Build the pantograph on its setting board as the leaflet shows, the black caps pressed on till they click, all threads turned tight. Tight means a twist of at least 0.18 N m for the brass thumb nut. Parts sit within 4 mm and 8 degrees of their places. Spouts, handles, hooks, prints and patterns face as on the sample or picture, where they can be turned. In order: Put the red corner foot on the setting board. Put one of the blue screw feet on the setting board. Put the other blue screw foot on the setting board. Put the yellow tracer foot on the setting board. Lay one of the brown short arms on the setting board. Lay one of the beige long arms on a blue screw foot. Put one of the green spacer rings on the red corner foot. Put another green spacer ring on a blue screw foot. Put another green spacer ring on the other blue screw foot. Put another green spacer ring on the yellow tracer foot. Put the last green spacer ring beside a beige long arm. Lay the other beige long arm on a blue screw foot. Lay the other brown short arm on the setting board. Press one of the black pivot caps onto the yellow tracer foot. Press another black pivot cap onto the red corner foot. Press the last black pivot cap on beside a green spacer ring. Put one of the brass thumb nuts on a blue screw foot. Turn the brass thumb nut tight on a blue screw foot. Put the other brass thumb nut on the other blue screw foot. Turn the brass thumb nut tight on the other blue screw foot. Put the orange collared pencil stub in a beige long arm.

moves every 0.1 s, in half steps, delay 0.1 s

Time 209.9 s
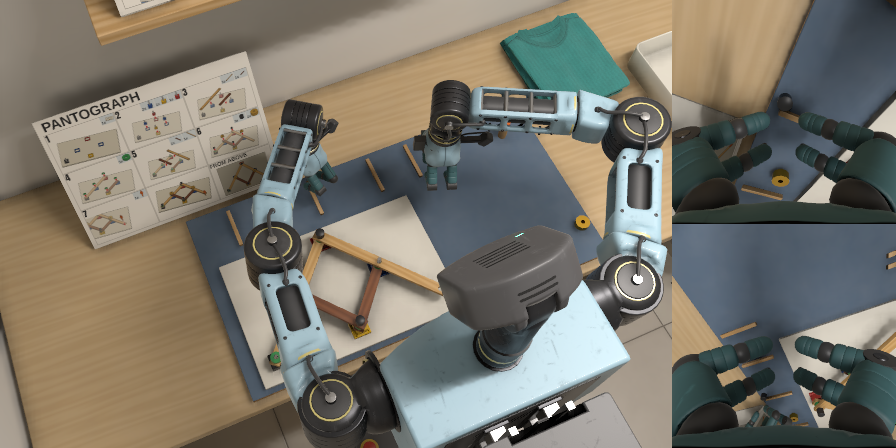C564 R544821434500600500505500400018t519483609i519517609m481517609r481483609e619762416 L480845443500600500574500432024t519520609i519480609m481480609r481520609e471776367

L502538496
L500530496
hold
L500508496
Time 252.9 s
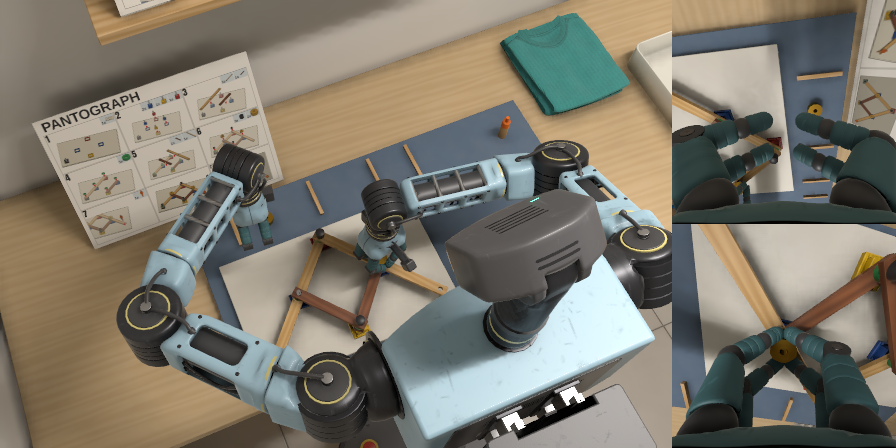C564 R516835393501600499421500439000t519491631i519508631m481508631r481492630e591778407 L456821404500600500471500596019t519517609i519483609m481482609r481517609e433753331

R503498499500402500500t500490500i500511500m500511500r500489501
R503498499499374502500t500496500i500505500m500505500
R503500499499360502500t500500501i500501500m500501500r500498500
R503500499499356502500r500501500
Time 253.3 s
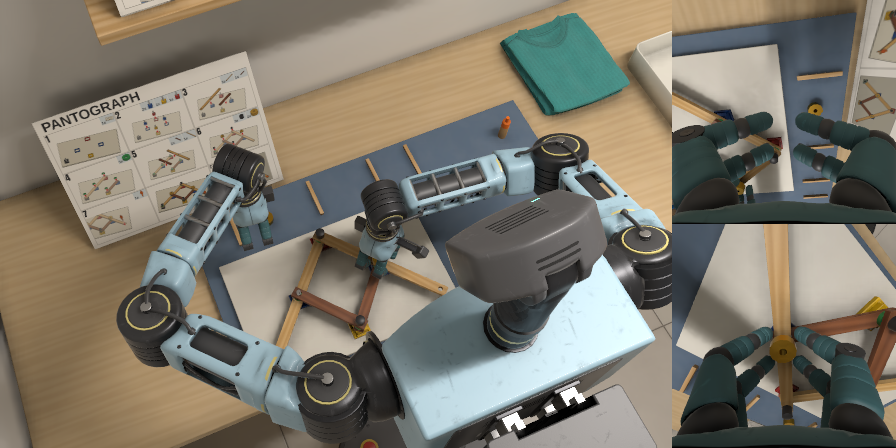C564 R516835393501600500461500408022t519481631i519519631m481519631r481481631e591776409 L456821404500600500471500596019t519517609i519483609m481482609r481517609e433753331

R503500499500354500500t500501500
R503498499500352500500
R503498499500352500500
R503498499499352502500
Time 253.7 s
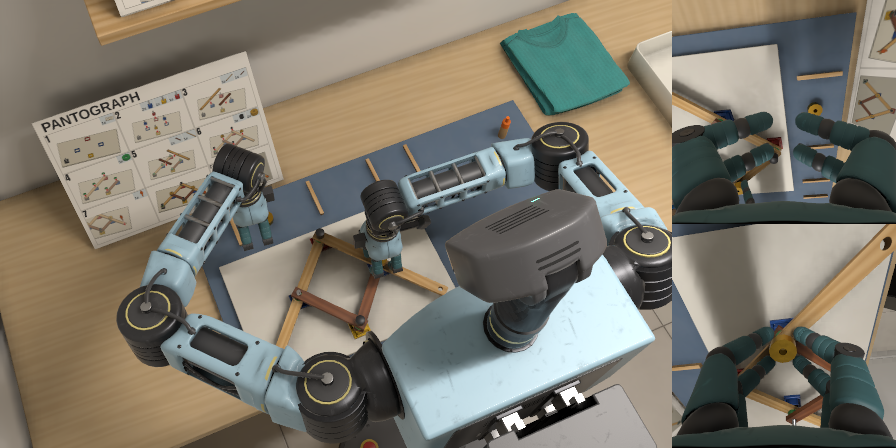C564 R516835393501600500538500408019t519482631i519518631m481518631r481482631e590771411 L456821404500600500471500596019t519517609i519483609m481482609r481517609e433753331

R503498499497352501500
R503498499497354501500
R503498499500354500500
R503500499499354502500
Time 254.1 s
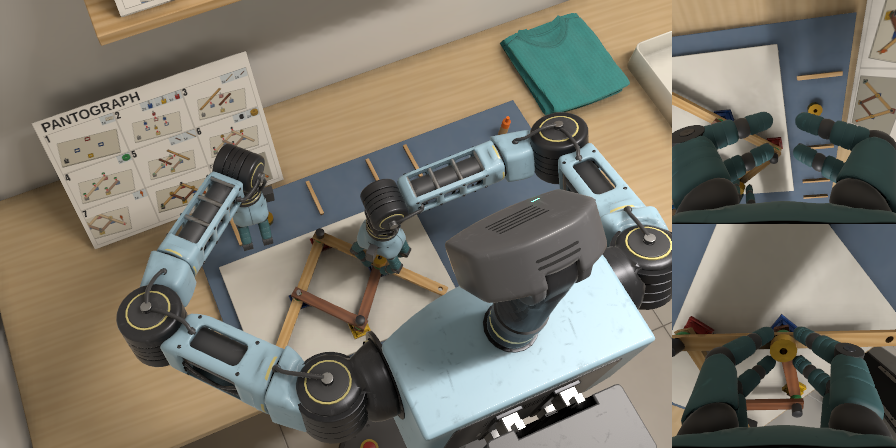C564 R516835393501600499593499464019t519482631i519518631m481518631r481483631e589767412 L456821404500600500471500596019t519517609i519483609m481482609r481517609e433753331

R501500498499352502500
R503498499499352502500
R503498499499352502500
R503498499499352502500
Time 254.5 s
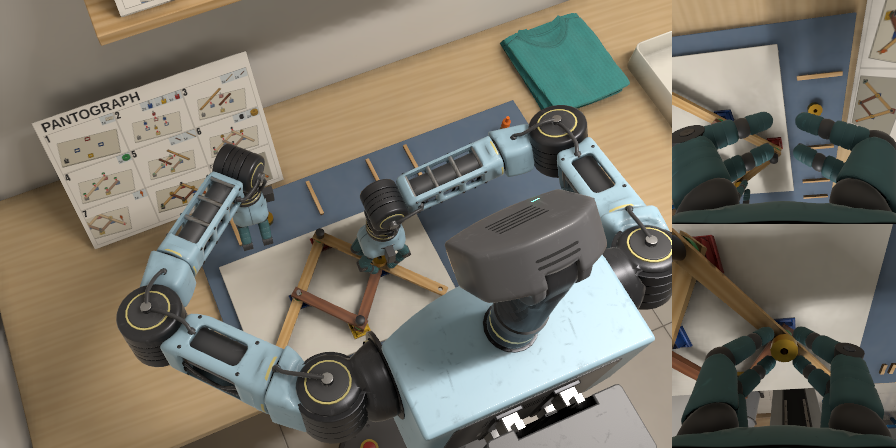C564 R516835393501600499591500542019t519482631i519518631m481518631r481483631e588763413 L456821404500600500471500596019t519517609i519483609m481482609r481517609e433753331

R503500499499352502500
R503500499500352500500
R503498499500354500500
R501498498500354500500
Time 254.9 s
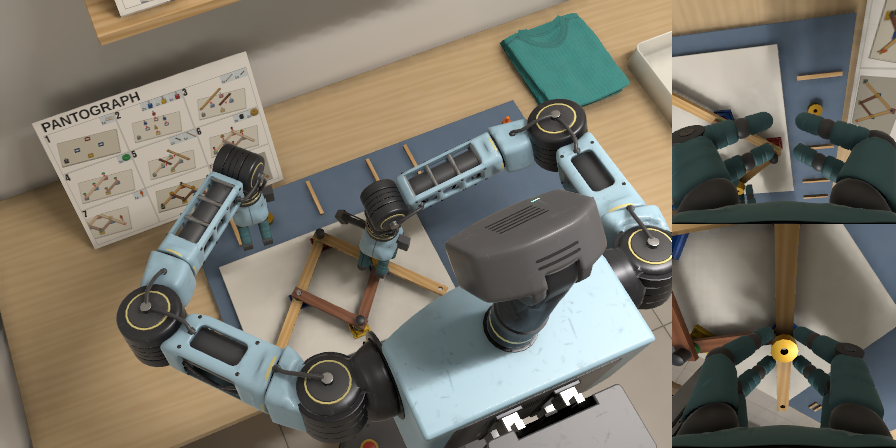C564 R516835393501600500532500595019t519482631i519518631m481518631r481483631e587760414 L456821404500600500471500596019t519517609i519483609m481482609r481517609e433753331

R503498499497354501500
R503500499497352501500
R503498499497352501500
R503498499499352502500
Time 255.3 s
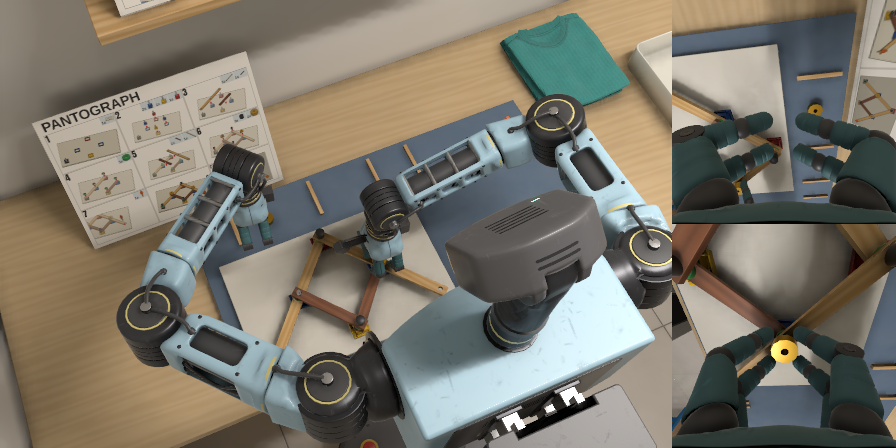C564 R516835393501600499464501593019t519482631i519518631m481518631r481483631e586757414 L456821404500600500471500596019t519517609i519483609m481482609r481517609e433753331

R503498499499352502500
R501500498499352502500
R503500499500360500500
R503500499500398500500
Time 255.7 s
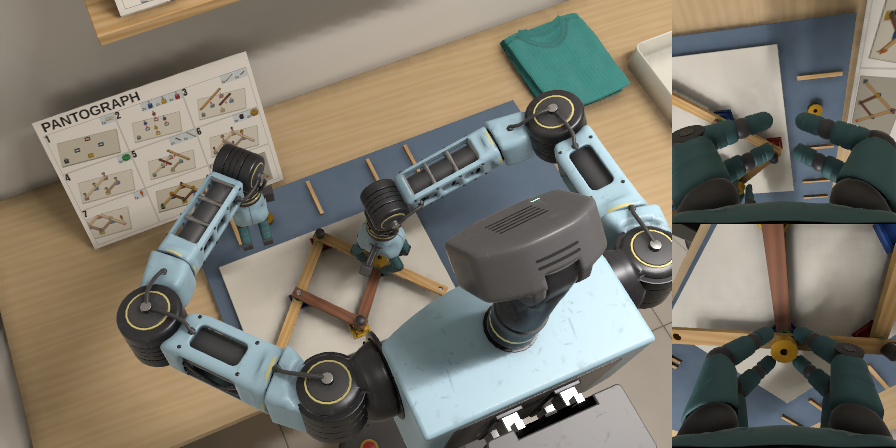C564 R516835393500600499404501528019t519482631i519518631m481518631r481483631e585754414 L456821404500600500471500596019t519517609i519483609m481482609r481517609e433753331

R503498499500442500500
hold
R503498499500492500500
hold
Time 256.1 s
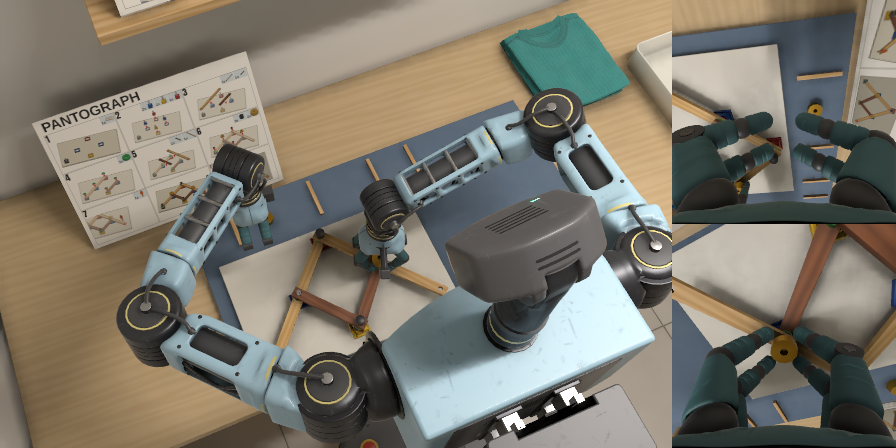C564 R516835393501600500400501494019t519482631i519518631m481518631r481483631e585753414 L456821404500600500471500596019t519517609i519483609m481482609r481517609e433753331

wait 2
R503498499500504500500t500505500i500495500m500495500r500504500
R503498499500508500500
R503498499500514500500r500504500
R503500499500526500500t500505500i500495500m500495500r500505500
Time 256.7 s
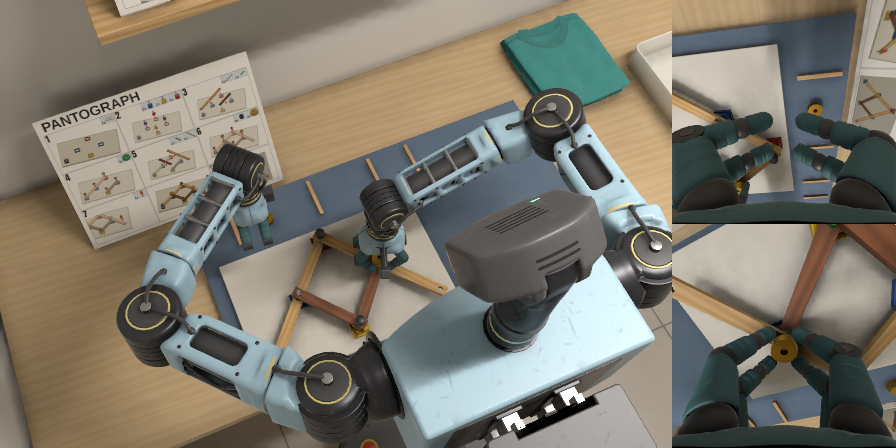C564 R516835393501600500400501495013t519485631i519515631m481515631r481485631e585753414 L456821404500600500471500596019t519517609i519483609m481482609r481517609e433753331

R503500499500560500500t500505500i500495500m500495500
R503500499502598501500m500495500r500504500
R503498499502626501500t500505500i500495500m500495500r500505500
R503498499502640501500t500505500i500495500m500495500
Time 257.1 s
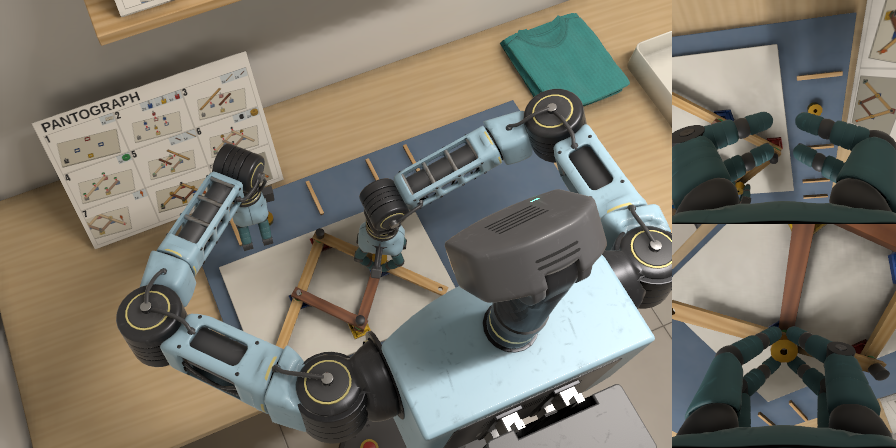C564 R516835393501600499402501522003t519490631i519510631m481511631r481489631e585754414 L456821404500600500471500596019t519517609i519483609m481482609r481517609e433753331

R503500499500646500500t499500500i500495500m500499500r500505500
R503500499500648500500t500502499i500498499m500497499r500502499
R503500499501648498500t500505497i500493496m500492496r500506497
R503500499501648498500t500509496i500490495m500487494r500510495
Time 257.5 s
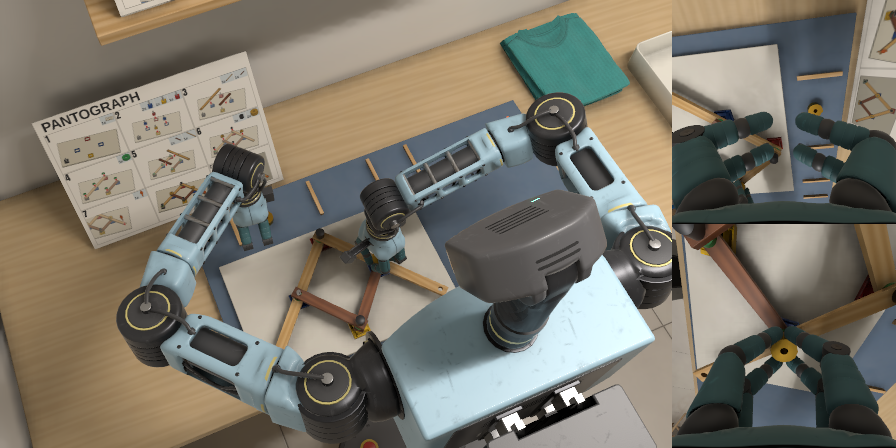C564 R516835393500600499446501584001t518491632i519508632m481510632r481491632e586756414 L456821404500600500471500596019t519517609i519483609m481482609r481517609e433753331

R503500499501648498500t500508497m500488495e501510498
R503500499502648501500m500490496
R503498499503648499500
R504498497503646499500
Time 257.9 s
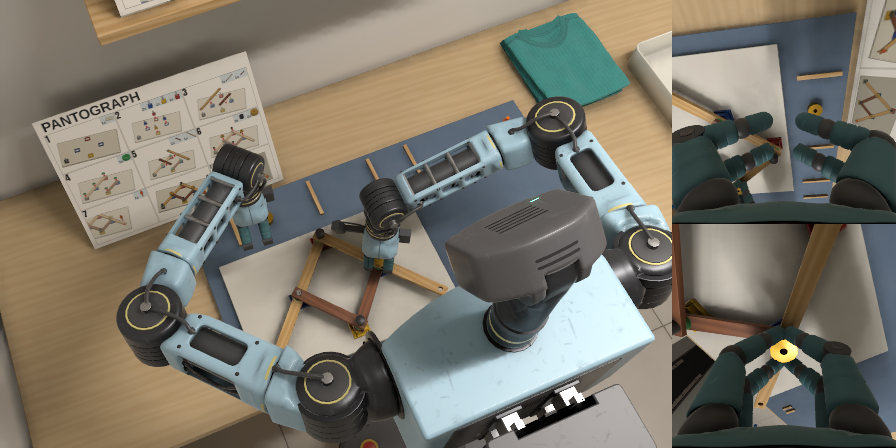C564 R516835394501600499523501597000t519494631i519507631m481507631r481493630e587758414 L456821404500600500471500596019t519517609i519483609m481482609r481517609e433753331

R503498499503646499500
R503500499502648501500
R503500499500648500500
R503498499500648500500
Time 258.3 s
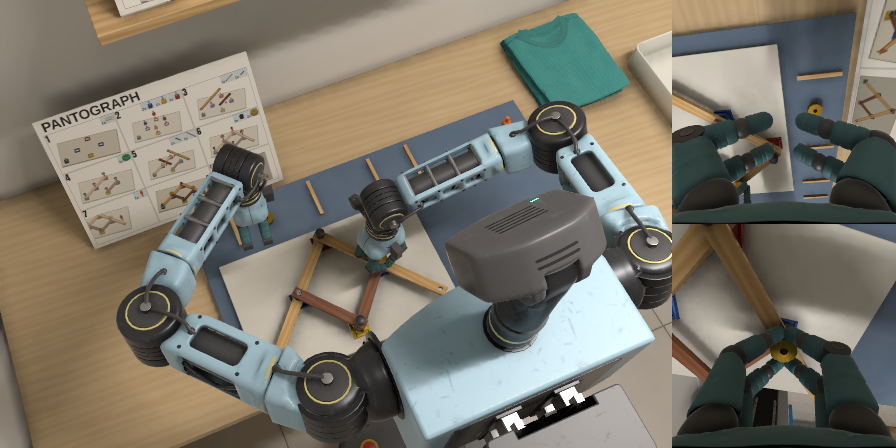C564 R516835394501600500586499551000t519494631i519507631m481507631r481493630e587761414 L456821404500600500471500596019t519517609i519483609m481482609r481517609e433753331

R504500497500648500500
R503498499501648498500
R502500496501648498500
R503500499501648498500
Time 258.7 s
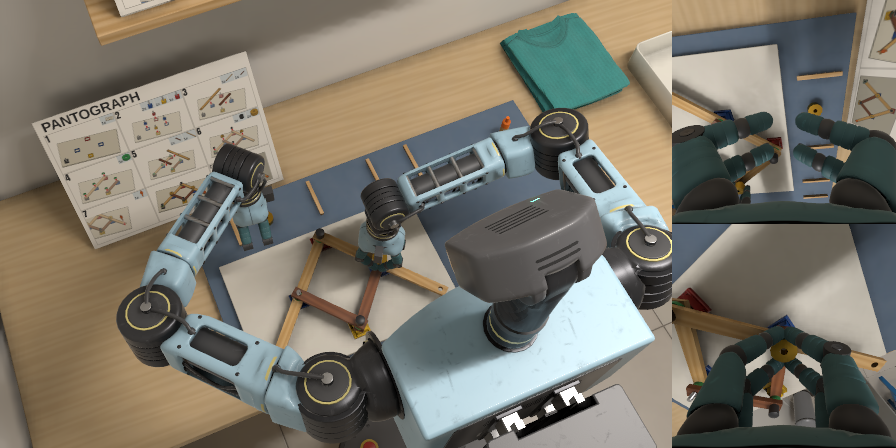C564 R516835394500600499596499473000t519494631i519507631m481507631r481493630e589765413 L456821404500600500471500596019t519517609i519483609m481482609r481517609e433753331

R503500499503648499500
R503498499503648499500
R503498499503646499500
R503500499500646500500
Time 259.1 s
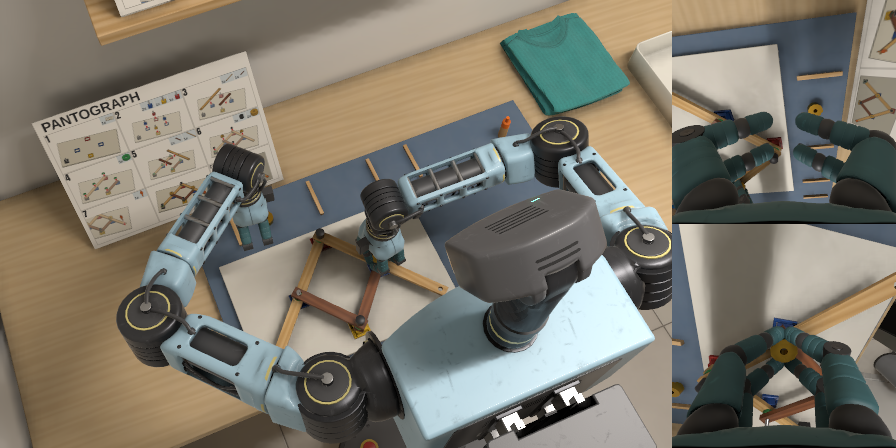C564 R516835394501600500547499412000t519494631i519507631m481507631r481493630e590769411 L456821404500600500471500596019t519517609i519483609m481482609r481517609e433753331

R503500499500648500500
R503500499500648500500
R503500499501648498500
R503500499501640498500
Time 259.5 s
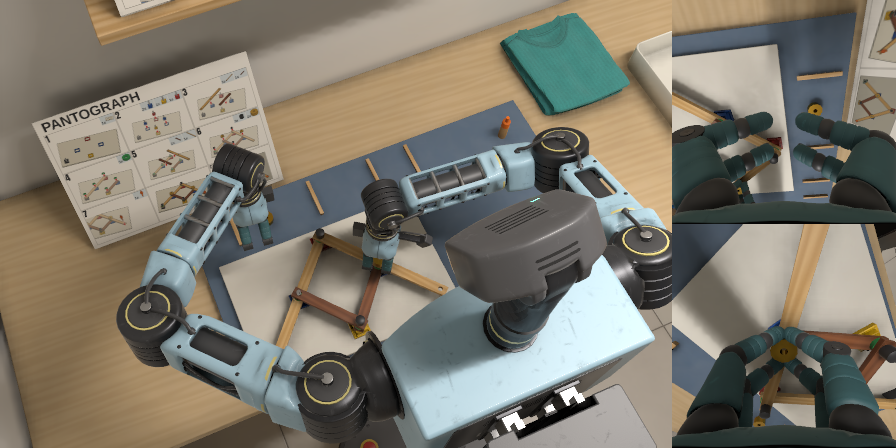C564 R516835394500600499470499405000t519494631i519507631m481507631r481493630e591774409 L456821404500600500471500596019t519517609i519483609m481482609r481517609e433753331

R503498499501604498500
hold
hold
hold
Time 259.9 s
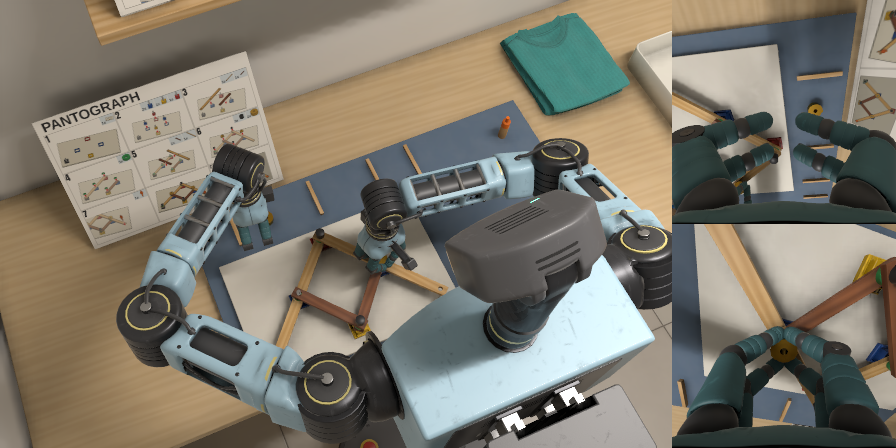C564 R516835394501600499421500438000t519494631i519507631m481507631r481493630e591778407 L456821404500600500471500596019t519517609i519483609m481482609r481517609e433753331

Rt499505498i500492496m500492496r500507497
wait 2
R504500497502496501500t500501499i500496498m500496498r500503499
R504500497502492501500t500494500i500504500m500504500r500495500
R503498499500486500500t500490500i500510500m500510500r500490500
